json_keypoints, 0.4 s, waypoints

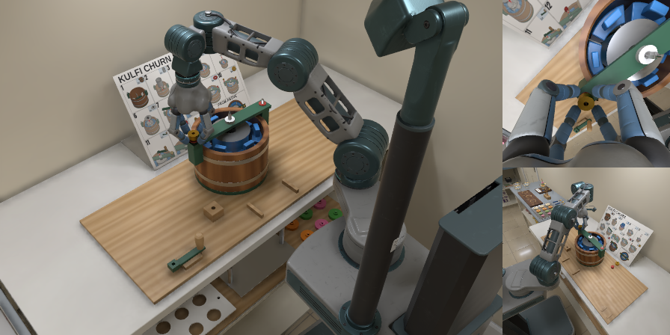R 542 188 215, 0 0 -100, -98 -18 0, 36, tips 0 -28 157, 28 0 157, 0 28 158, -28 0 157. Base. Camera -372 686 1039, 59 -44 -68, -60 -80 0
{"arm": {"points": [541.9, 187.7, 335.3, 569.5, 192.5, 215.3, 514.0, 182.5, 215.4], "thumb": [0.0, -27.8, 157.2], "index": [27.5, 0.0, 157.1], "middle": [0.0, 27.7, 157.5], "ring": [-27.7, 0.0, 157.3]}, "base": [0.0, 0.0, 0.000]}

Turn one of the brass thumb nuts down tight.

{"arm": {"points": [542.2, 187.5, 336.0, 565.7, 190.2, 215.9, 518.4, 184.5, 216.0], "thumb": [0.0, -23.7, 157.2], "index": [23.5, 0.0, 157.1], "middle": [0.0, 22.7, 157.5], "ring": [-22.7, 0.0, 157.3]}, "base": [0.4, 0.0, 0.000]}
